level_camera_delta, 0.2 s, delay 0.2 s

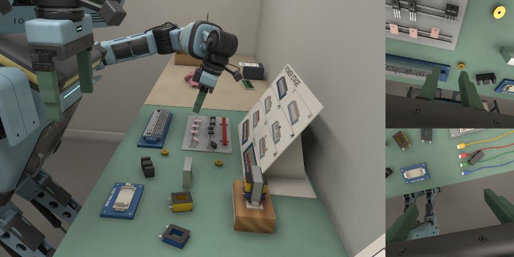R -184 179 463, 0 100 0, -7 0 -100, 110. L 31 366 914, -29 96 2, -10 -1 -100, 32. Base. Camera 523, 2 44 90, 100 -5 0

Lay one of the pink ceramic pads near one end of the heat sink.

R500500500 L529579536501503521500
